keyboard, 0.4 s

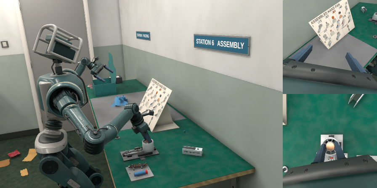R -9 614 1237, 34 92 19, 47 1 -88, 30. L -286 378 1875, 79 58 -20, -49 41 -77, 110. Base. Camera 694, -2 28 96, 100 7 0

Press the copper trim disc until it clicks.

R> d3 r7 w2 z11
